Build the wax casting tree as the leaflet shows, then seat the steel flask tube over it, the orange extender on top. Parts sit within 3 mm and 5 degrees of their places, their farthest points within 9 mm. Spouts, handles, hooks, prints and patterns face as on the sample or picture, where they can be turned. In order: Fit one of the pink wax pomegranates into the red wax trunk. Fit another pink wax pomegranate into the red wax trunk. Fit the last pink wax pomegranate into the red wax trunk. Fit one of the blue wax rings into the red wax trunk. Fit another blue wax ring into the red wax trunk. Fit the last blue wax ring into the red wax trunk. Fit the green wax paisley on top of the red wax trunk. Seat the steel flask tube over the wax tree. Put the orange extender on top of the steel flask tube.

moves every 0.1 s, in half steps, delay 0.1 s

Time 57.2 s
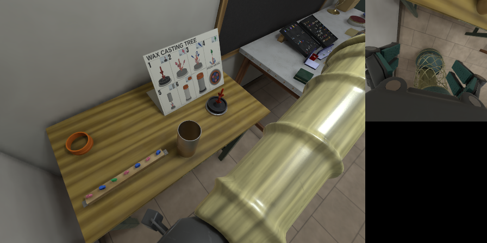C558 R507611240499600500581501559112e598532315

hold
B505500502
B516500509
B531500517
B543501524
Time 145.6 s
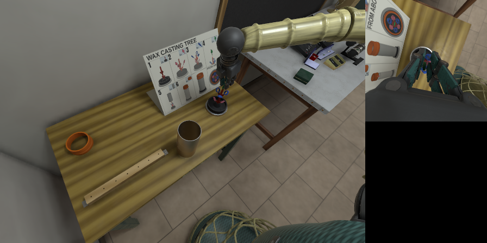C558 R556628384524595519560501420025e660554370

R451438429494500508540e472470495
R446442420494500508540e466470498
R444452418492500509540
R440460417491500511519
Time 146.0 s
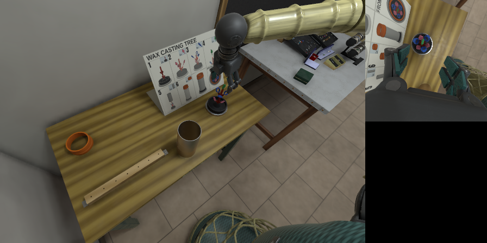C558 R547617371519597515561501420093e655549369

R439476412491502511500
R437492407491502511500
R437512407491500511500
R438526411491500511500
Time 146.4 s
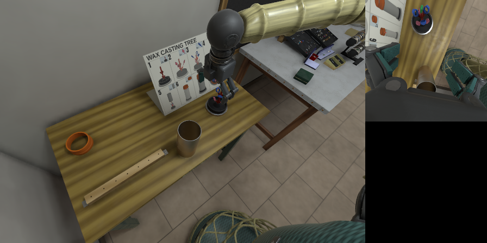C558 R534611352512599510560501420112e645542368

R440540414489500512500e440504507
R444548418491500511500e438512509
R451550426492500509500
R456546438492500509500
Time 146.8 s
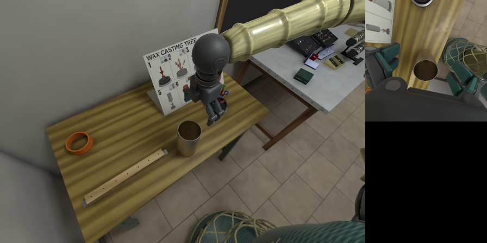C558 R520620331504600503560500420112e627541369

R469540455
R483536475495500504500
R494522490
hold
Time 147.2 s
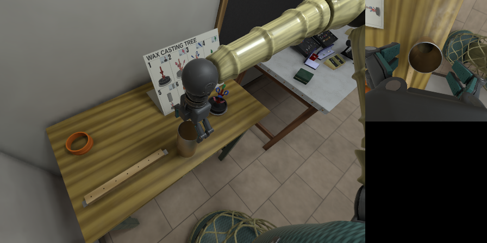C558 R515628323501600500560500420112e621543370

hold
R499500498
hold
hold
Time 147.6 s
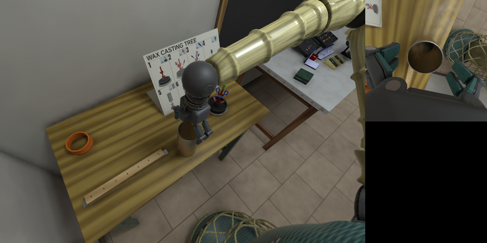C558 R514628323500600499560500420112e621543370

R499514498500500503500
R497528500
R496536501500500503500
R497534500
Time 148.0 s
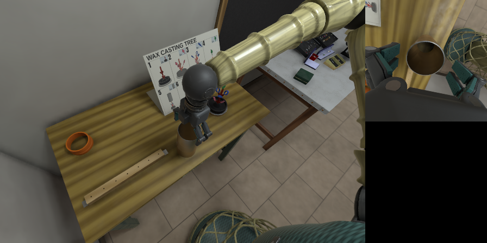C558 R514631323499600499560500420112e621545371

R500534500
R502536499
R499534498
R499528498
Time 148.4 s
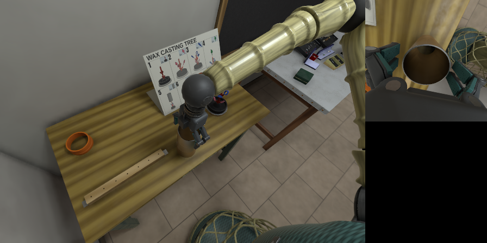C558 R514640323498600499560500420112e619548372

hold
R502504499
hold
R500500500500500500468
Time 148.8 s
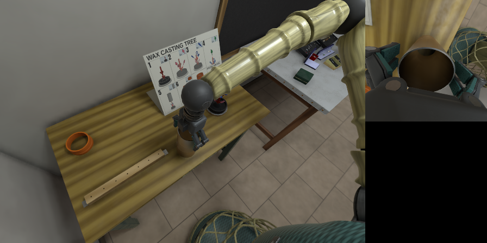C558 R514643323498600499560501420112e618549373

hold
hold
hold
hold
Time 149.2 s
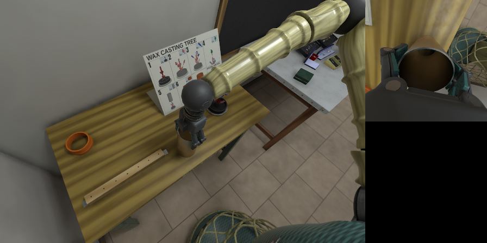C558 R514643323498600499560501420088e618549373

hold
R500500500500500500492
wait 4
R499482498
R500460503
R509432516e536484495
R522412531
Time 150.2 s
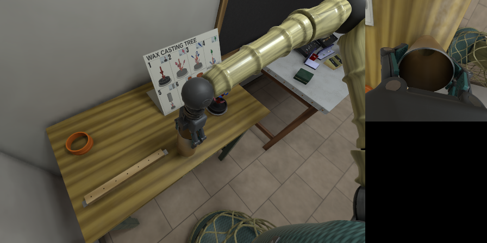C558 R514640323498600499560500420087e619548372

R531408545
R536410553501502502500
R538414555
R539416556
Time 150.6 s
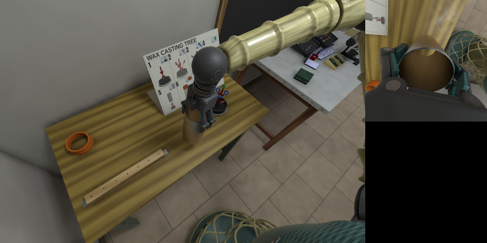C558 R520622332498600499560501420087e634544371

R540418561
R541422562502500499500
R545428567
R548436570e560516495
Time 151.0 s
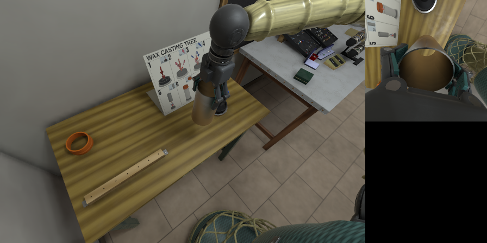C558 R529605345498600499560501420087e648544368

R552446574
R554456580
R556470582
R557482583
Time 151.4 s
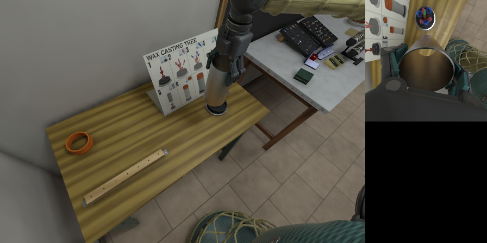C558 R541594362498600499560501420087e661548367

R554490580
R549494571
R536500551503502500500
R521504530
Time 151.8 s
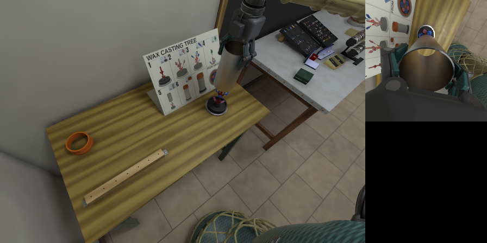C558 R552593379498600500560501420087e671554366

R508500512502500499500
hold
hold
hold
